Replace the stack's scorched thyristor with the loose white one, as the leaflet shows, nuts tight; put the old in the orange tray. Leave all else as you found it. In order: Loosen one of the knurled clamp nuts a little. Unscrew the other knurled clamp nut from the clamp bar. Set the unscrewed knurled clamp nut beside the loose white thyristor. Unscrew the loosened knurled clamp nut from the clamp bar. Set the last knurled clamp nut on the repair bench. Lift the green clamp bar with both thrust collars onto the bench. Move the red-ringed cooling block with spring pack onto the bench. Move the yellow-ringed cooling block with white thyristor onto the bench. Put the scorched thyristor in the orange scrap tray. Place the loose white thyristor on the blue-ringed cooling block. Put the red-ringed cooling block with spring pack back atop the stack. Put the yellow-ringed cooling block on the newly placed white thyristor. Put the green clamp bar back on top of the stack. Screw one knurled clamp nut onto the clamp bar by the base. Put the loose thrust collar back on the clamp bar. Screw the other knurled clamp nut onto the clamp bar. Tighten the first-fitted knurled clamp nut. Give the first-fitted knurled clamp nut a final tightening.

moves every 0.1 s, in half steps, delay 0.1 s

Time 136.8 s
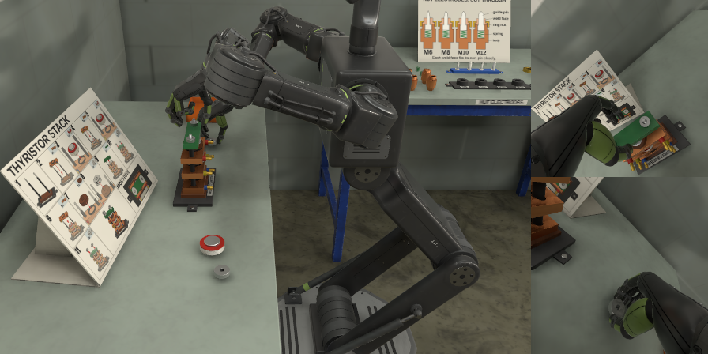C531 R464682613499600506400499497025t515528623i522568625m503567625r488563622l472565609e512610680 L457638554500600500600500499046t515484624i524423625m506423625r490460566l478461560e488581477

L503528497
L503514497
hold
hold
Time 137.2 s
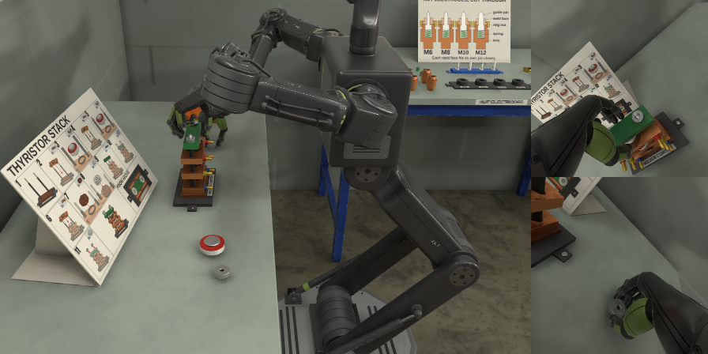C531 R463683613499600506400499497025t515527623i522568625m503567625r488563622l472565609e512610680 L457645554500600500600500500046t515484624i524423625m506423625r490460566l478461560e486584477

hold
Rt502519494i498486496m501491497
Rt501510499i499498501m501498499r500495497l501499500
Rt501493503i500516503m501514502r501482484l504488494
Rt499469501i502529501m502529501r502477465l507475478
Rt499463499i502529499m501535500r502485455l506476463
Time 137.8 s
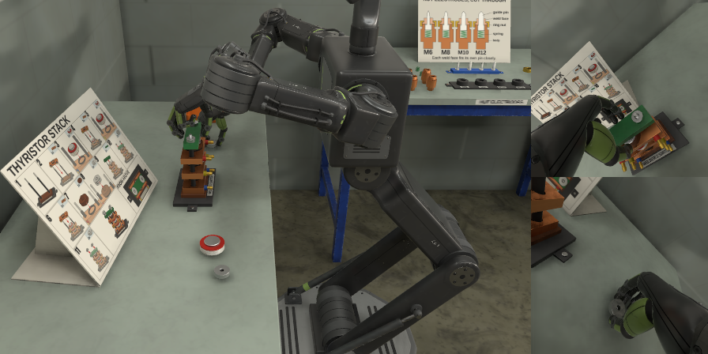C531 R464683612499600506400499497035t515524625i521574627m504574626r488550612l475557606e512610680 L457645554500600500600500500046t515484624i524423625m506423625r490460566l478461560e486584477

Rt500469497m502525499r501496464l502487460
Ri501510498m501513499r500500483l500498474
Ri501507498m501505499r500500493l500502489
Rr500500498l500501497
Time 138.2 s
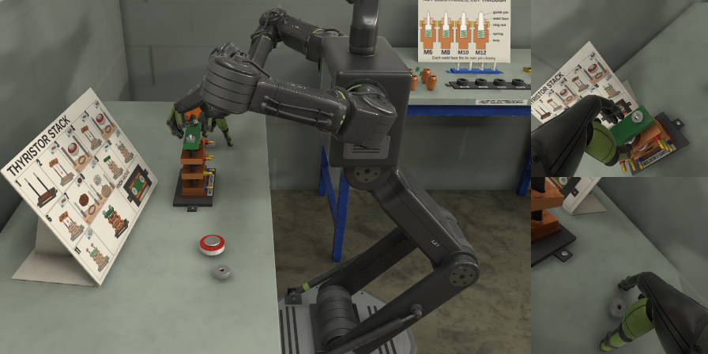C531 R463683613499600506400499497096t515489623i523601626m506604626r490540570l478538564e512610680 L457645554500600500600500500046t515484624i524423625m506423625r490460566l478461560e486584477

Ri500502499r500500498l501500498
Rr500500498
Rt500515501i500491500m500489500l500500499 Lt500495500i500504500m500504500
R501496499t500517502i500490500m500488500
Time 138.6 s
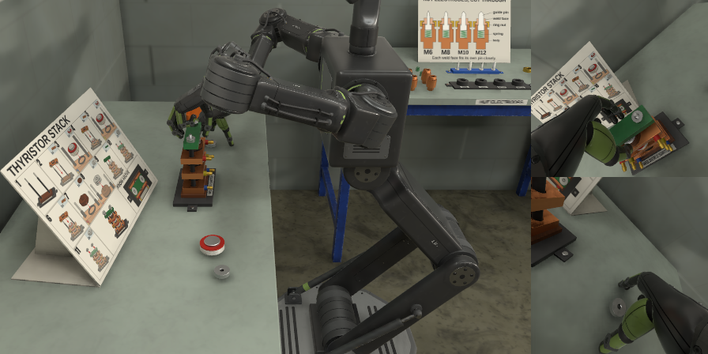C531 R464683613499600506400499497096t515488623i524602626m506606625r490540567l479539560e512610680 L457645554500600500600500500045t515484624i524423625m506423625r490460566l478461560e486584477

Rt500515501m500488500 Lt500495500i500505500m500504500
Rt500504500i500492499m500489500 Lt500496500i500504500m501504500
Rt500504500i500496500m500495500 Lt500497500i500504500m501504500
Ri500495500m500495500 Lt500497500i500499500m500504500
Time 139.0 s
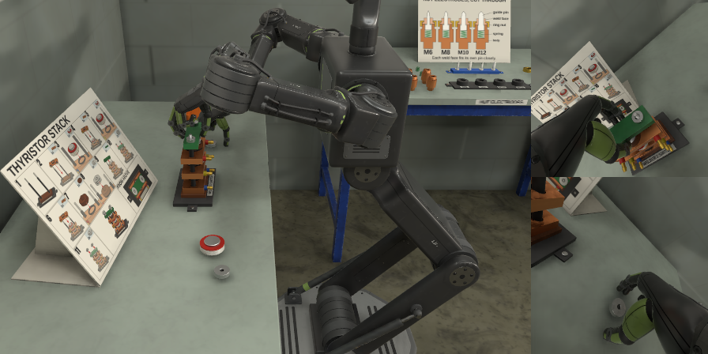C531 R464683613499600506400499497069t515505625i524588625m506589625r490540566l478539559e512610680 L457645554500600500600500500034t515478624i524428625m507429625r490460566l478461560e486584477

Rt500510500i500497500m500497500 Lt500496500i500502500m500502500
Rt500501500i500498500 L503498497t501480495i499510498m499509497r500500498l501500498
Rt500511499i500494500m500493499r500500499l501500499 Lt503465487i498519495m499516493r500500497
Rt500497500i500501500m501500500r500501500l501500500 Lt504460482i498521493m499520491l501500497
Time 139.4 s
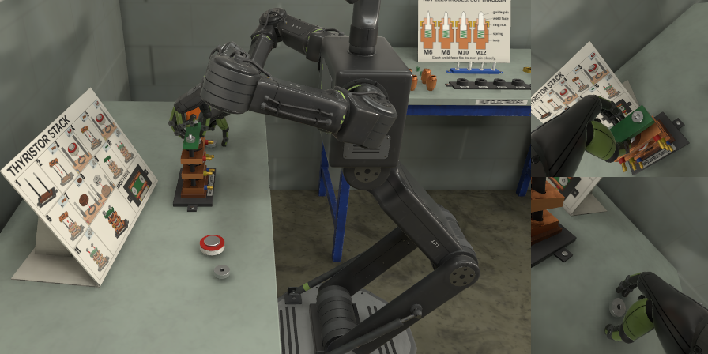C531 R464683613499600506400499497061t515510625i523586625m506586625r490540566l478539559e512610680 L457645554500600500600500500031t515476624i524429625m506430625r490460565l479461559e486584477

Rm500501500 Lt504460482i498523493m499521491r500500497l501500497
Ri500503500 Lr500500497
Rt500497500 Lr500500497l501500498
Lr500500497l500500498
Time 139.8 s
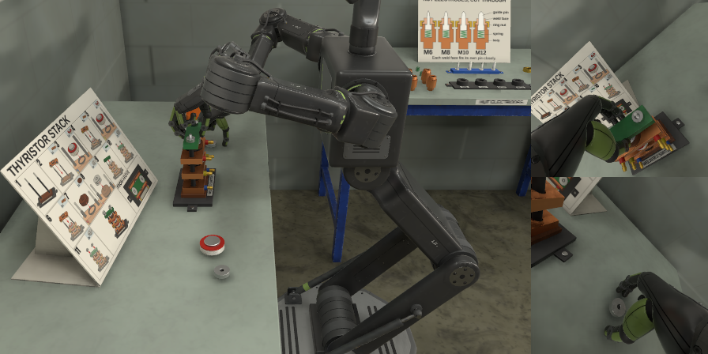C531 R464683613499600506400499497063t515508625i524586625m506586625r490541566l479539559e512610680 L457645554500600500600500500029t515474624i525430625m506430625r490460561l479461555e486584477

hold
Lr500499497l500500498
L501492499
L501480499
R503490497 L501466499r499499499l500499499
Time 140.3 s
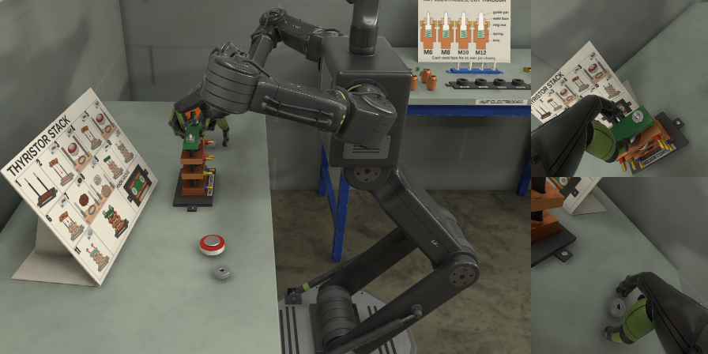C531 R463683613499600506400499497063t515508625i524586625m506586625r490541566l479539559e512610680 L457644554500600500600500500029t515475624i525430625m506430625r491459558l479461553e486584477

R503470497 L501458499
R503442500 L503454497e513476499
R501412499 L501452499t505460482r500499499l500499499e513476499
R503396497 L503454489e514482489
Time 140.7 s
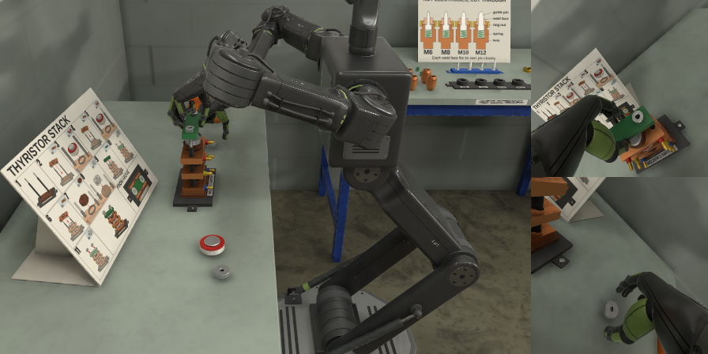C531 R463672613499600506400499497063t515508625i524586625m506586625r490541566l479539559e514606681 L457635554500600500600500500029t515475624i525430625m506430625r490459557l478460552e489580477

R502390496e517452503 L505458468e519488468
R502388490500500500500e511450497 L504466441e528496443
R500388480e502450490 L503482411e540508417
R499396465 L505494393e550520405
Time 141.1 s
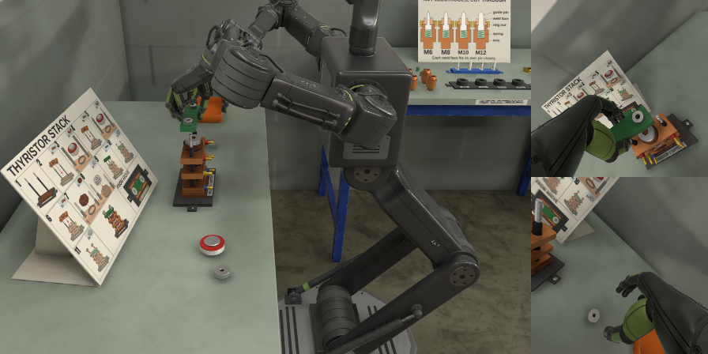C531 R463649611498600507400498497063t515508625i524586625m506586625r490541566l479539559e517596681 L457630543500600500600500500029t515475624i525430625m506430625r490458556l478459551e495579465

R498406443 L508498387e559528402
R496422424501498499500 L508498390e566532407
R494446409 L507498391e571534415
R491466398 L505496393500502500500e577538421
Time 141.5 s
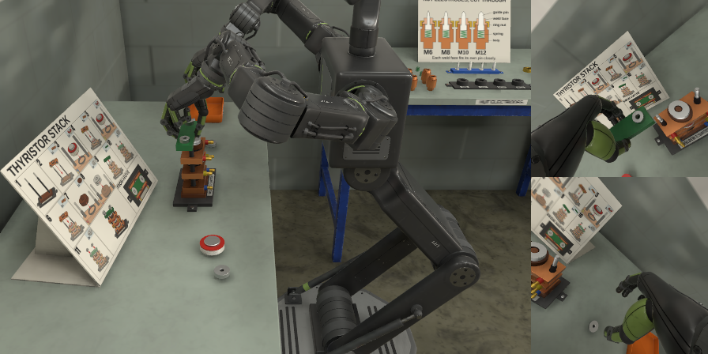C531 R462633597499600508400499496063t515508625i524586625m506586625r490541566l479539559e507583669 L458630519500600500600500500029t515475624i525430625m506430625r490458556l478459551e508586445

R491484392500498500500 L507496391e582542427
R491494392 L508498393e582544438
R491498392500498500500 L507500394e582544449
R492498394 L507504394
